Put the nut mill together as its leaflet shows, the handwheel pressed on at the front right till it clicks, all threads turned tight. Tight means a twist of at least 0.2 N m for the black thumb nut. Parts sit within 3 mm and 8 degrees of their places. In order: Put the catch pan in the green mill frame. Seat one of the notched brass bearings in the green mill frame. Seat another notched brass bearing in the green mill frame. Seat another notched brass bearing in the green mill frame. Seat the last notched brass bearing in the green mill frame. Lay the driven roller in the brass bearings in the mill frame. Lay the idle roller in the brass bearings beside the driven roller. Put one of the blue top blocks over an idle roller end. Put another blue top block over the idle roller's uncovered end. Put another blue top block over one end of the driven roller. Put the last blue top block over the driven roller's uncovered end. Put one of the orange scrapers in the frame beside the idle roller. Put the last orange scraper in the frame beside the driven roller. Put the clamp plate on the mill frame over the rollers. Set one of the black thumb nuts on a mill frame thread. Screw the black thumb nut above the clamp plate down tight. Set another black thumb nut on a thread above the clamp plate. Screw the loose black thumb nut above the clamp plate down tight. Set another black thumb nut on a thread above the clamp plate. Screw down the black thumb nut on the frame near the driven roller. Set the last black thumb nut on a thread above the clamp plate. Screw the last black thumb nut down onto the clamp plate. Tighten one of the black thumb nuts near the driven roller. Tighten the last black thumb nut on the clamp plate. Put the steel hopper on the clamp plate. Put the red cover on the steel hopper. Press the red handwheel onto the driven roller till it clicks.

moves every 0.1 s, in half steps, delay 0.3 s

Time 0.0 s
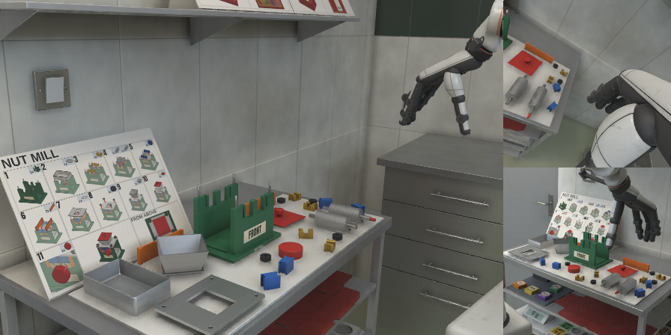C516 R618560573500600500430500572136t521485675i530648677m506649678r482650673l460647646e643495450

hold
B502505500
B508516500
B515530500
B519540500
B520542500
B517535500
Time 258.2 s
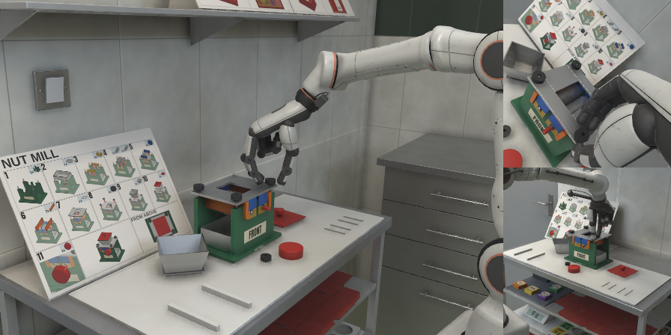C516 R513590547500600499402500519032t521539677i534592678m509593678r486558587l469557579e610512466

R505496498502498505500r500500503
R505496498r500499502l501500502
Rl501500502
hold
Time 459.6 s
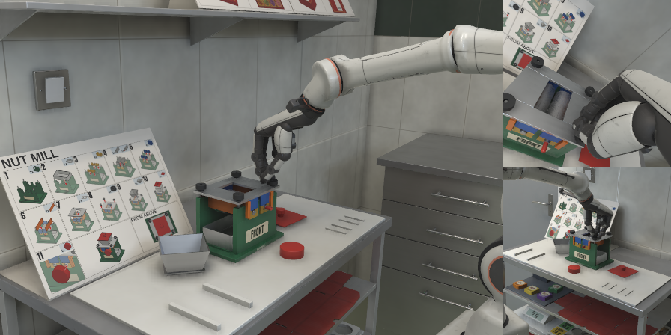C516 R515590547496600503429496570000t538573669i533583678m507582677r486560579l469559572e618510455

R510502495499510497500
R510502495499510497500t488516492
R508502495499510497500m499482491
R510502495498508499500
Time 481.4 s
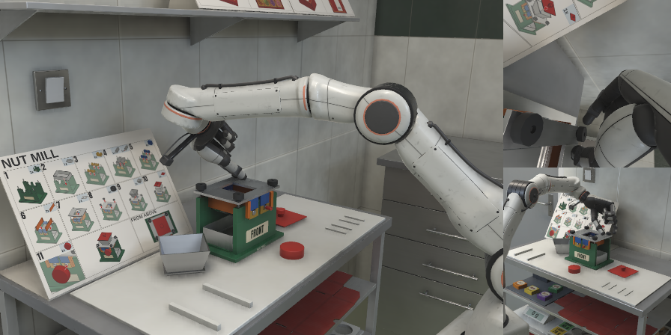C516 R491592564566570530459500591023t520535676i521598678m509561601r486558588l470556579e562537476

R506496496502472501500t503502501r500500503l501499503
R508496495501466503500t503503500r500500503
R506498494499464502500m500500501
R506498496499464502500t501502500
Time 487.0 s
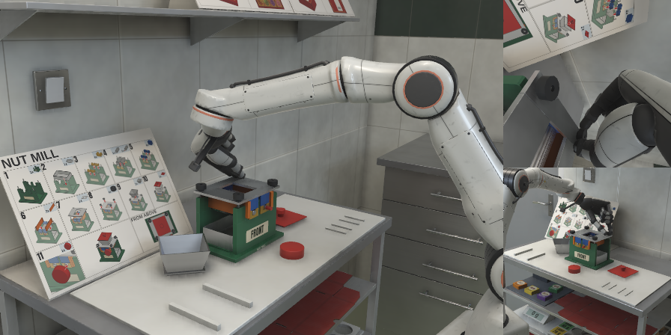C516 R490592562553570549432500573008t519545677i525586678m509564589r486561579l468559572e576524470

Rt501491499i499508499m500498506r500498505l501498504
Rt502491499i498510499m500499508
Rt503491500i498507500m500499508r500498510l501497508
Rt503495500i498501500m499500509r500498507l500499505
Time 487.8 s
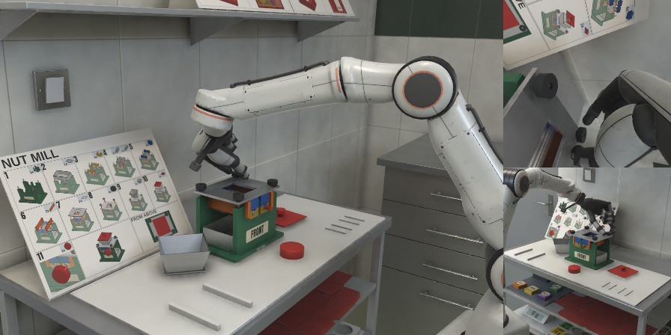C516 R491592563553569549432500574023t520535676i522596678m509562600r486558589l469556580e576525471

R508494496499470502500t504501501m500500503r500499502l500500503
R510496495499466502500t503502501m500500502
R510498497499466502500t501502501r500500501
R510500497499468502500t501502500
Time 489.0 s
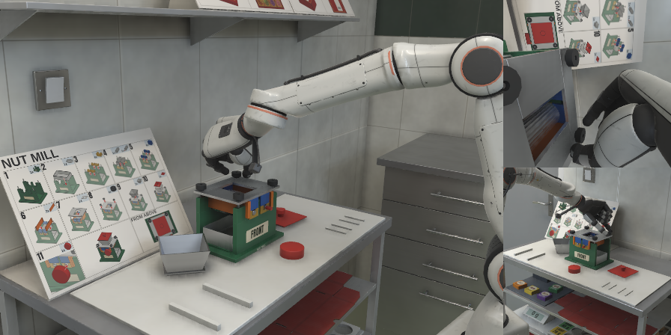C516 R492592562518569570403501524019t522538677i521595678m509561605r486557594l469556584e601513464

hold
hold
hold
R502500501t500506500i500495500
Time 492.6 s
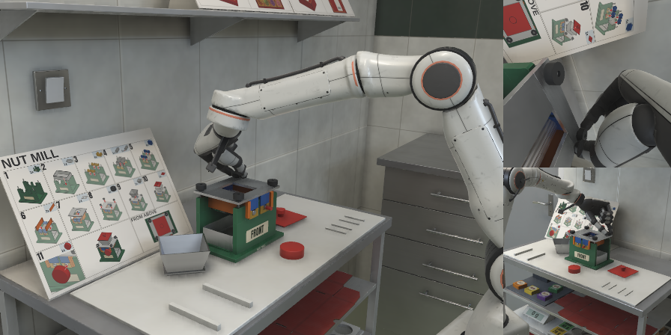C516 R491592563546570554424500565008t518545677i522584677m509564589r485561580l469560572e582521469

R502498501500512500500
hold
hold
Rt512533488i503476491
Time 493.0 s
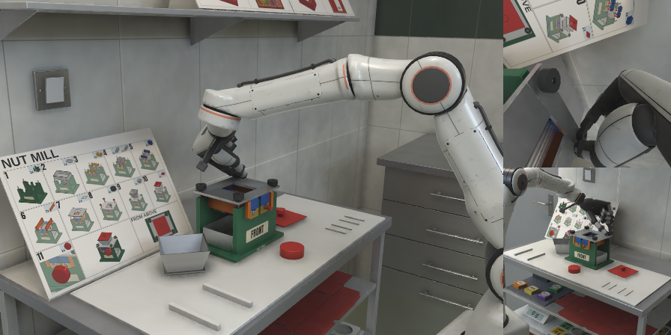C516 R491592563550570550429500571008t518545677i523584677m509564589r485561580l469560572e579523470

R504498499t504512497i501492497
R504496499t500499500i500501500
R504496499500504500500t500499500i500501500
Rt500498500i499501500
Rt500498500i499501500
Rt501494500i500505500m500499502r500499502l500499502
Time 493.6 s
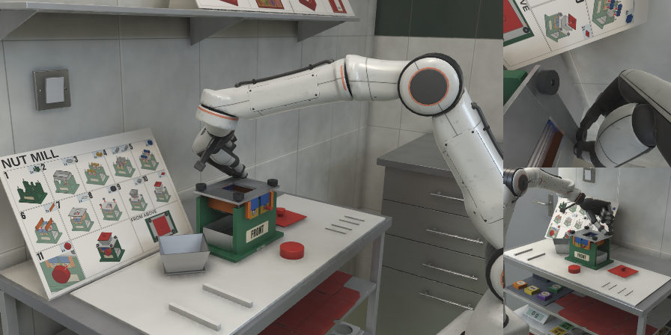C516 R491592563551570550430500571011t518543677i523586677m509564589r485561580l469560572e578523470

Rt502493499i499510500m500501505r500498506l500500504
Rt503496499i499511500m500499507r500498505l500498505
Ri498505501m499498511r500498509l502497508
Ri499499500l501498505
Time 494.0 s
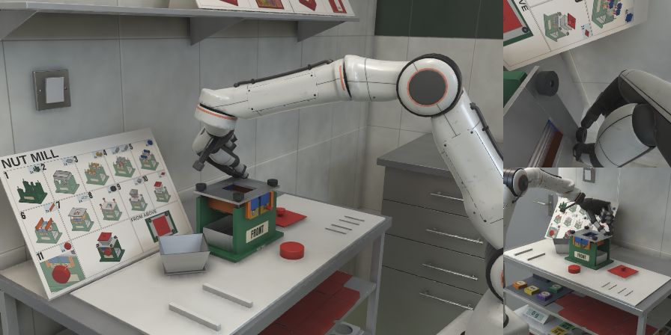C516 R491592563551570550431500572018t519538677i523592677m509564591r485560582l468559574e578523470

Rt502501500m499501505r500499507l501500504
R503498499500498500500t502501501i500497500m500500503r500500503l500500502
R504496499502486501500t503501501m500500503r500500503
R507494498502472501500m500500503l501499502
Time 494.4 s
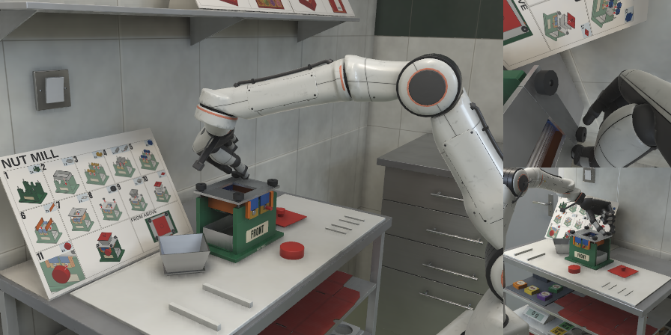C516 R491592563551570550431500572021t520537676i521597678m509562601r486557591l469557581e578524470

R510496495500466500500t502501500m500500503
R510498495499464502500m500500502
R510498497499464502500t499500500l500499501
R510498497499464502500
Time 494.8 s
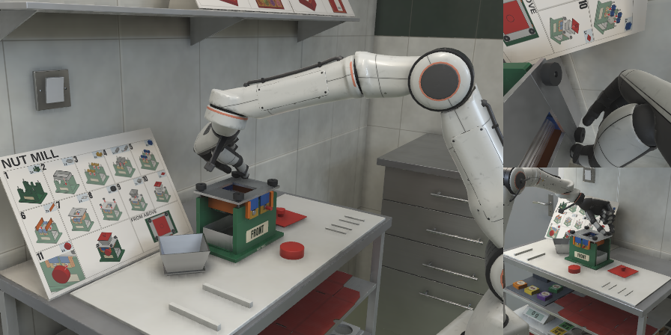C516 R491591563543569558419500559020t522538677i522596678m509562604r486557594l470556584e585519468

R510498497497464501500
R510498497497468501500l501500500
R509498499499480502500
hold
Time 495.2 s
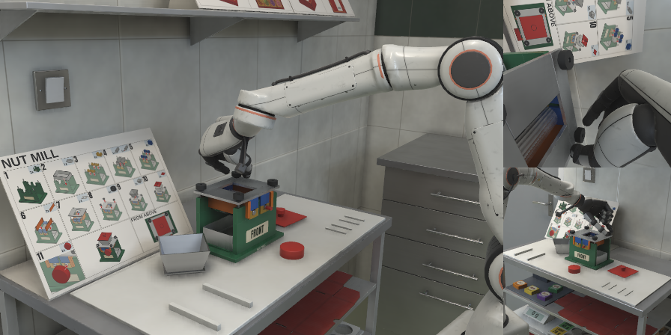C516 R491591563526569567407500535020t522538677i522596678m509561605r486557594l469555585e596515465

hold
hold
hold
R502500501t500506500i500494500
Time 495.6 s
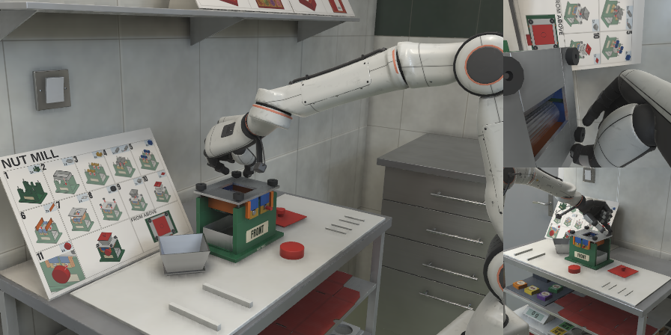C516 R492591562519570569404500527020t522538677i522596678m509561605r486557594l470555584e599514464

R503502499
Rt500506500i500494500
Rt500506500i501494500
Rt500506500i500494500
R502498501500502500500t500506500i500494500
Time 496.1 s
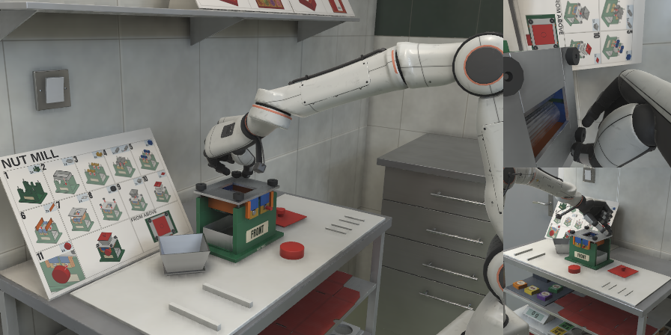C516 R492592563519570569404500527013t521542677i522591678m509562605r486557594l470555584e599514464

R499500502500514500500t501509497i501492497m500500499r500500499
R497500501500526500500t503524492i504478492m500500496r500500496l500501497
R495500502500532500500t505535486i506467486m500499495l501500496
R496498501500532500500t507541483i507463483m500500495r500500496l501501496
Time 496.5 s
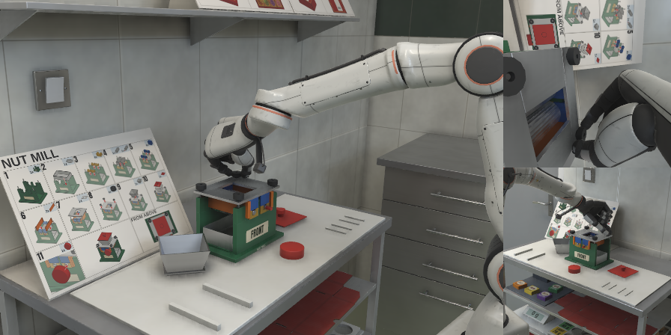C516 R492592562521570569404500529008t521545678i522587679m509562606r486557594l470555584e598514465

R497498501500524500500m500500495r500500496l501501496
R500498500501514498500i507465484m500500495r500500496
R503496499501510498500t509540483m500500496r500501496l500501497
R503496499500512500500t509537485i506469487m500500496r500501496l500501497
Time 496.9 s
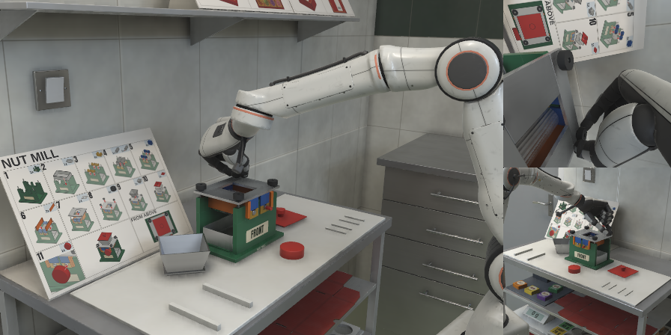C516 R491592563535570562413500549006t518546677i522584677m509562600r486557590l470556580e590517467

R503496499500512500500t509541483i506466485m500500496r500501496l500501497
R501496498500512500500t510541483m500500496r500501496l500501497
R503498499501512498500m500500496r500501496l500501497
R501500498501512498500m500501497
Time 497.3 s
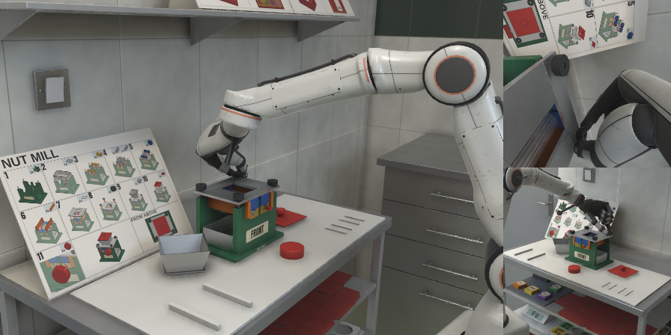C516 R491592563540570559417500556006t518546677i522584677m509562595r486558585l470558576e587519468

R501500498501512498500m500501497r499502498
R501500498499512497500
R501500498499512497500t511541483m500501499r499502499
R501500496498512499500
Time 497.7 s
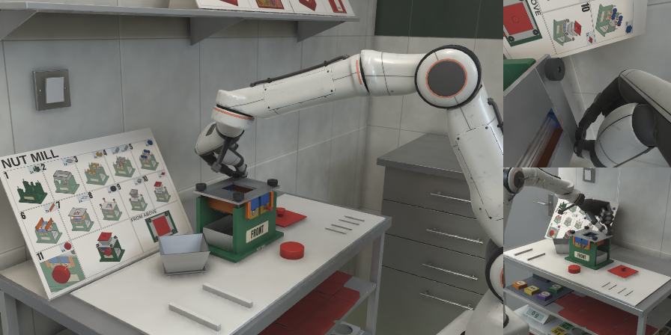C516 R491592563544570557421499562006t518546677i526584677m509563590r486559580l469559573e584520468

R501500496498512499500
R501500496499512497500
R501500496499514497500t513541482
R501500498499514497500
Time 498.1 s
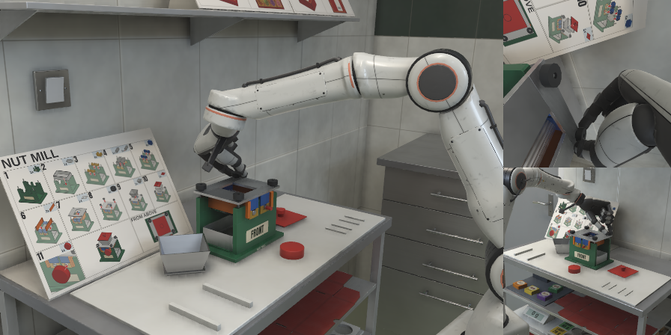C516 R491592563547570553426499567007t518546677i526583677m509564589r485561580l469559573e581522469

R501500498499512497500
R501500496499512497500t514542482
R501500496499514497500
R501500498499514497500
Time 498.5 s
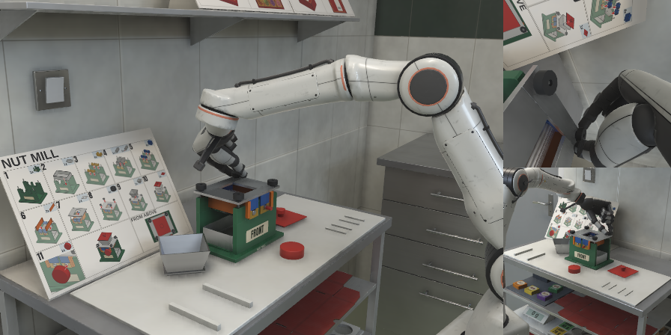C516 R491592564551570549431499573007t518545677i526583677m509564589r485561580l469559573e577524470

R501500498499514497500t515542482
R503500497499514497500
R503500497499514497500t516543482i502468486
R501502496499512497500
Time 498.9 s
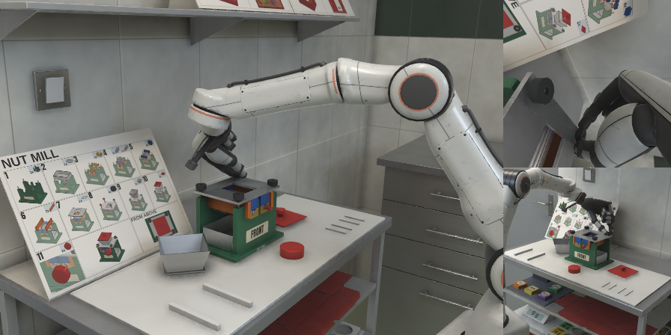C516 R491592564555570545437499578007t518545677i527583677m509564589r485561580l469559573e573527472

R501502496498510499500
R503500497
Rt517542482i505469487
hold
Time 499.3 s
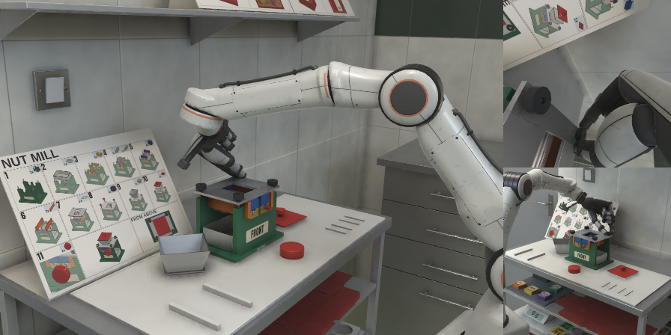C516 R491592564558570542442500582007t518545677i523584677m509564589r485561580l469559573e570529473

Rt513532489i503476491
R503500497t504511497i500491497
R503498497t499499500i499500500
Rt500499500i500501500
Rt501498500i500501500
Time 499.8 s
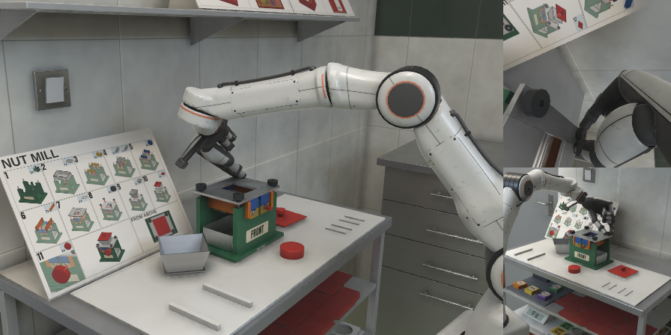C516 R491592563559570541443500582008t519545677i523584677m509564589r485561580l469559573e570529473

Rt501498500i500501500
R506498502t501494500i500505500m500499502r500499502l500499502
Rt502493500i499510500m500501506r500498506l500500504
Rt502495500i499511500m500499506r500498505l500498504
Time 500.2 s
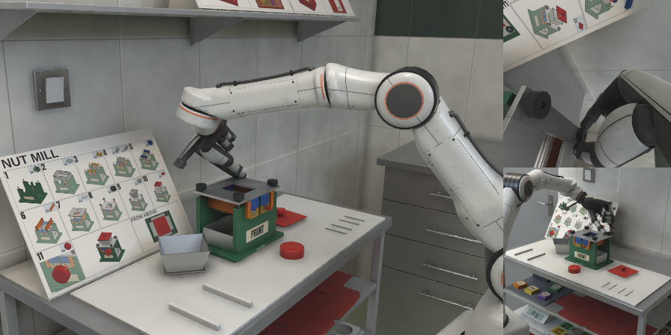C516 R491592563559570540444500583011t518543677i523587678m509564589r485561580l469559573e570529473

Rt502499500i499505500m500499511r500498509l501498507
Rt502500500i499499500l501499505
Rm499501505r500499506l501500504
R503498499500498500500t503501499m499500503r500500503l501500502
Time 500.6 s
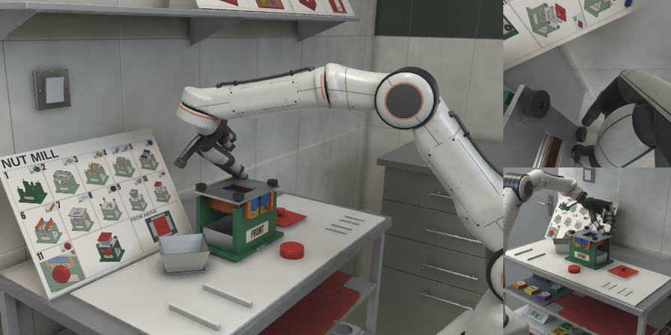C516 R491592563559570540444500583022t519537677i522598678m509563595r486558585l468558577e570530473

R505496498500484500500m500500503r500500503l500500502
R506494496500472500500t503501500m500500503
R508494495502466501500t503501500m500500502l500499502
R508498496501464503500t500500501l501499501
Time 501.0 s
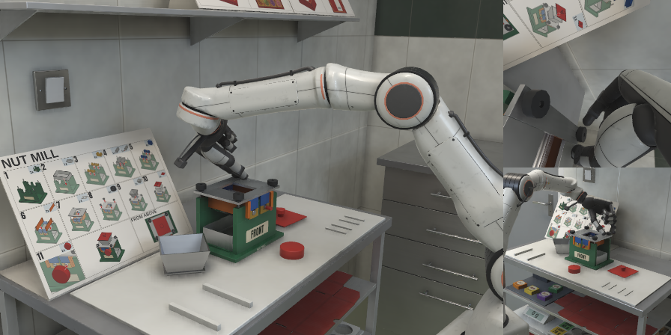C516 R491592563559570541443501582021t520537676i521596678m509562602r486557592l469557582e572528472

R508498496499464502500t499500500m500500501l501499501
R508498496499464502500m500500501
R510498495499466502500t499500500
R510498495499464502500
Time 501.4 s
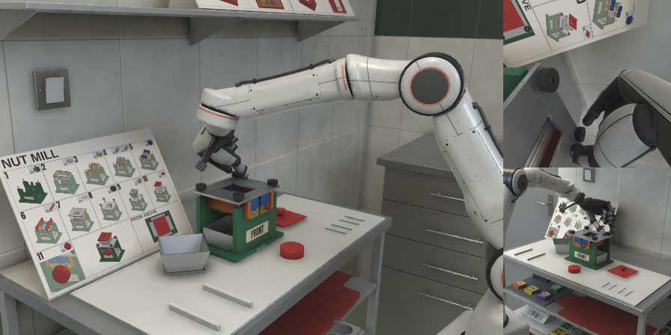C516 R491591563547569555424500565020t522538677i521596678m509562605r486557594l469556584e583520469

R510496497499464502500
R509496499497466501500
R509498499497466501500
R511498500499466502500
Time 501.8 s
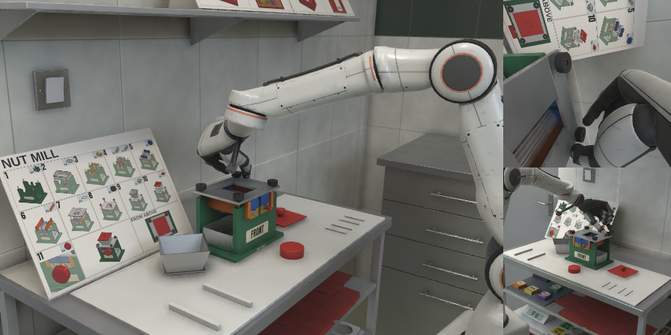C516 R491592562531569565409501542020t521538677i521596678m509562605r486557594l470556584e594515465

R509496499499478502500
R504496499
hold
hold
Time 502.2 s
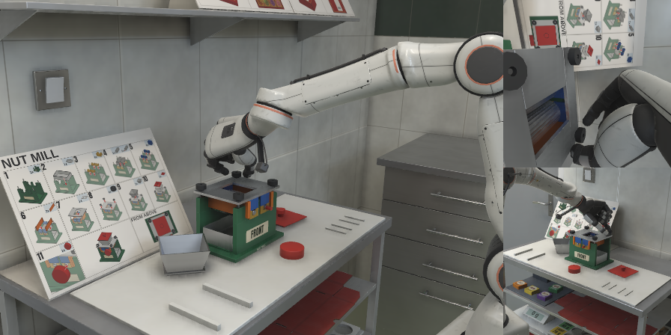C516 R492591563515569571402501519020t521538677i521596678m509562605r486557594l470556584e602513464

hold
hold
R502500501t500505500i500495500
R502502501
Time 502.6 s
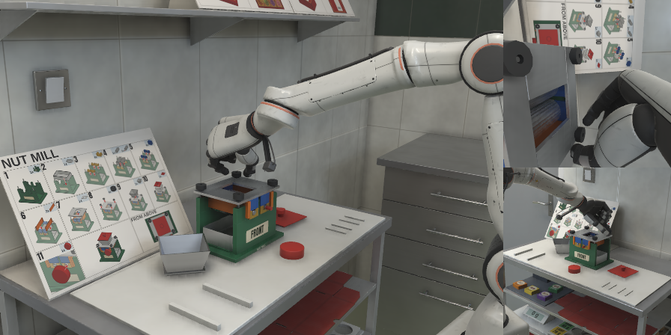C516 R492591562514570570402501518020t521538677i521596678m509562605r486557594l470556584e602513464

Rt500505500i500495500
Rt500505500i500495500
Ri500495500
R503498499499502502500t500499500i501495500
R500500500499514502500i501494500
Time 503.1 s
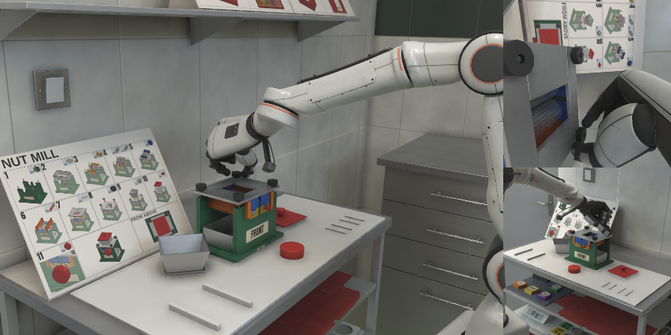C516 R492592563514570570402501519012t521543677i522590678m509562605r486557594l470556584e601513464

R497500501500526500500t501515496i502487496m500500498r500500498l501500499
R496500501500532500500t502530490i504473489m500499495r500500496l501501496
R497498501500530500500t505542484i507463483r500500496
R498498499502522501500m500500495r500500496l501501496
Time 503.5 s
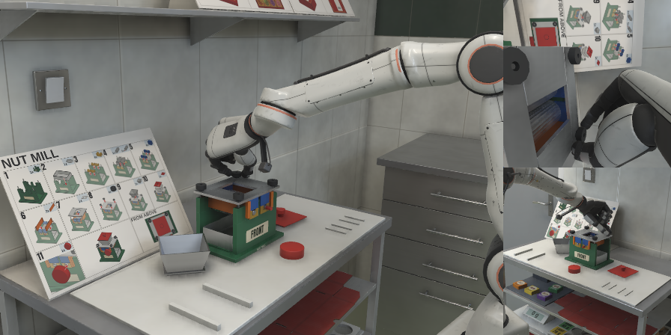C516 R492592563520570568404500528010t521543677i522586679m509562605r486557594l470556584e599514464

R501498498503516499500t508540484m500500495r500500496l501501497
R501498498501512498500t508540484r500500496l501501497
R501498498500510500500m500500496r500501496l500501497
R501498498500510500500m500500496r500501496l500501497
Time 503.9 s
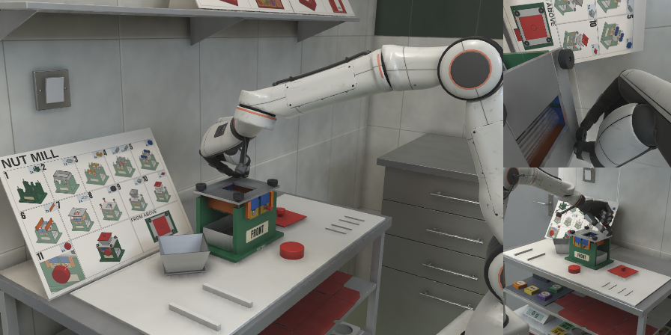C516 R491592563532570564410500545007t519545676i522585677m509562599r486557588l470557579e592516466

R501498498500510500500
R503498499500510500500t509540484m500500496r500501496l500501497
R502498501500510500500m500500496l500501497
R502498501501510498500
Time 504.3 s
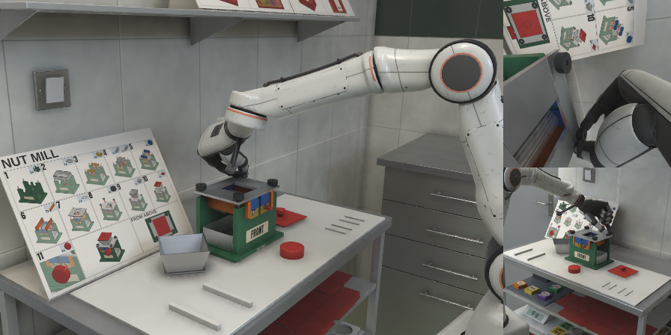C516 R491592563536570562414500551007t518546676i522585677m509562594r486558584l470558575e589517467

R502498501501510498500m500501497r499502498
R503498499500510500500
R503498499500512500500
R502498501500512500500
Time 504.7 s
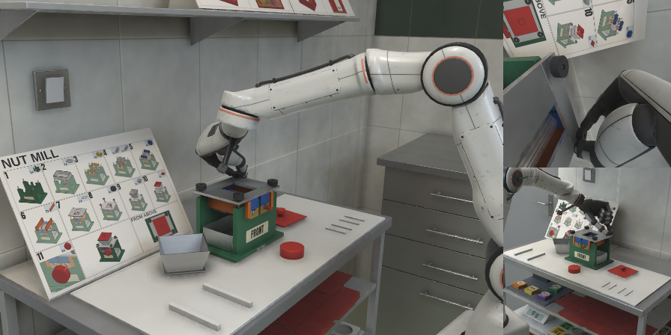C516 R491592563541570559418500557006t519546676i522584677m510562590r486559581l469559573e586519468

R502498501500510500500
R502498501500510500500t510540484i506466485m500501500r500501499
R502498501498512499500
R502498501498512499500
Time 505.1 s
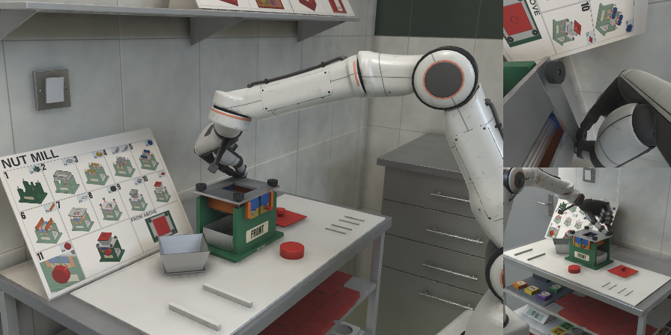C516 R491592563545570556423499563006t518546676i522584677m510563589r486560580l469559572e583520469

R503500499501512498500
R503500499501512498500
R503500499499510497500
R503500499499510497500t510540484
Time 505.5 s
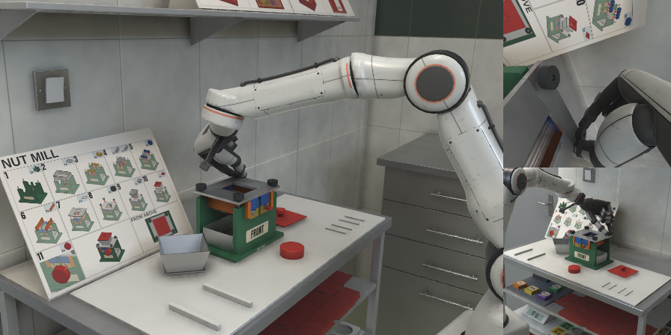C516 R491592563549570552428499569007t520546677i526584677m510564589r486561580l469559572e580522470

R503500499500512500500
R502502501500512500500t511540483
R503502499499512497500
hold
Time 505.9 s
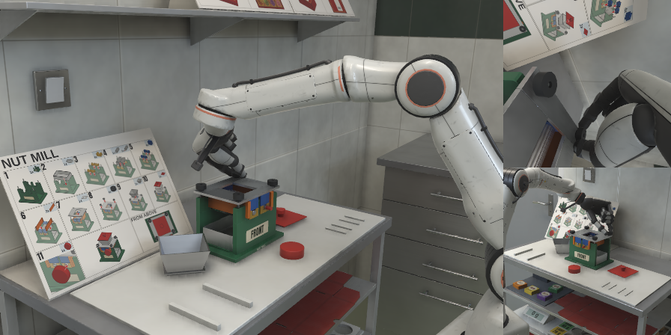C516 R491592563553570548433499574007t519546677i526584677m510564589r486561580l469559572e577524471

R503502499t512540483i502467485
hold
Rt513541483
Rt510531489i502475490
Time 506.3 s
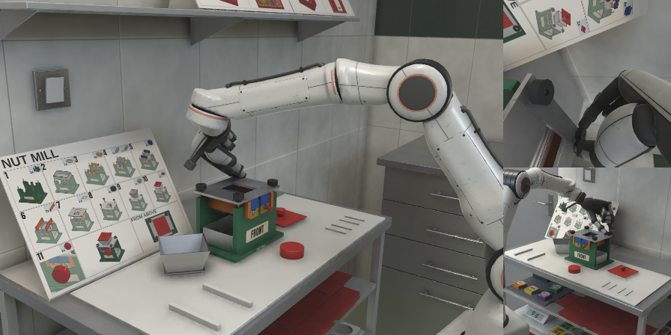C516 R491592563555570546436499577007t519546677i525584677m510564589r486561580l469559572e574526471

R504498499t504511497i501491497
Rt500499500i501500500
Ri501501500
Rt501498500i501502500
Rt501498500
Rt501493500i500505500m500499503r500499502l500499502
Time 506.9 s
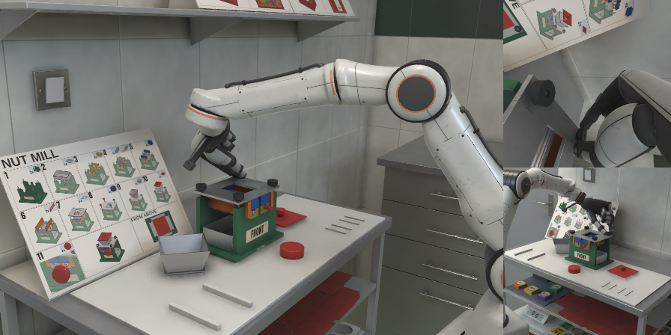C516 R491592563555570546436500577009t518544677i525585677m510564589r486561580l469559572e574526471

Rt501493500i498510501m500499508r500496504
Rt502495500i497511501m499497511r500497508l501497507
Ri497505501m499498510r500499506l501498504
Rt503500500i498499500m499500508r500500504l501498508
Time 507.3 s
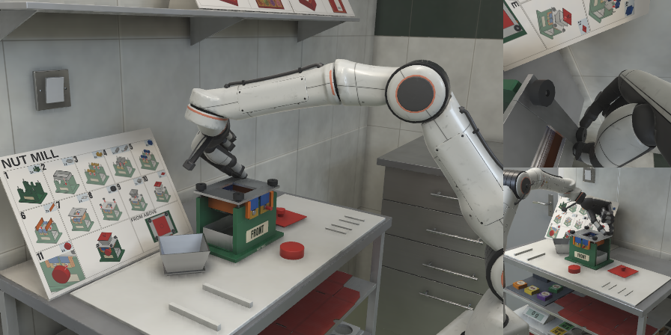C516 R491592563556570545437500578015t519540677i525589677m510563590r486560581l469559573e574526472

Rm500500503r500500503
R503498499500498500500t503500500m500501503r500500503l501499506
R505496498500486500500r500500503
R508494496499472502500t504501500m500501502r500500503
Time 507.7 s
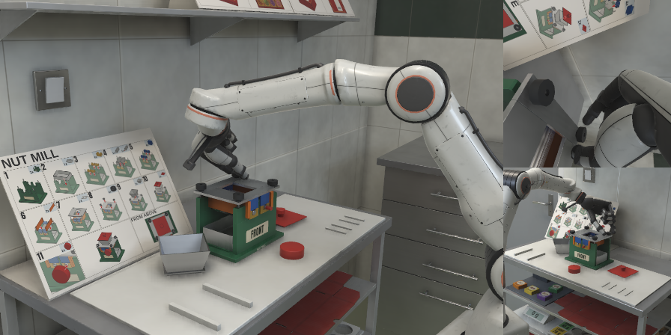C516 R491592563556570545437500578021t520537677i522597678m509561603r486557588l469556580e574526472

R510496495499466502500r500500503
R508498495499464502500m500500501
R508498496499464502500t500501500
R509498499499464502500t499501500
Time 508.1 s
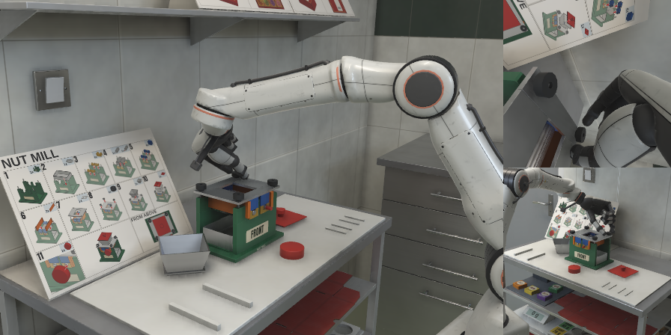C516 R491591563550569552427501569021t523537677i522596678m509562604r486557592l470555585e581521469

R510498497499464502500
R510498495499464502500
R511498498499464502500t499500500
R511498500499466502500
